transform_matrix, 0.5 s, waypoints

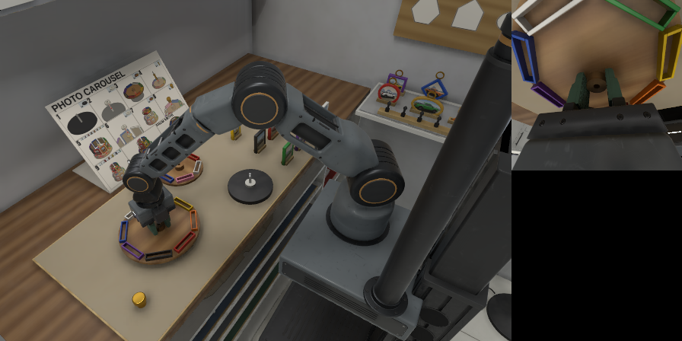R 509 260 48, 0 1 -100, -27 -96 -1, 29. Base. Camera -9 590 770, 39 -61 -69, -85 -53 -1
matrix: 0.962 -0.273 0.004 0.509 -0.273 -0.962 0.005 0.260 0.002 -0.006 -1.000 0.048; gripper: 0.029
base: 0.000 0.000 0.000

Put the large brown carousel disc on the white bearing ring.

matrix: 0.958 -0.285 0.002 0.470 -0.285 -0.958 0.005 0.173 0.001 -0.005 -1.000 0.091; gripper: 0.019
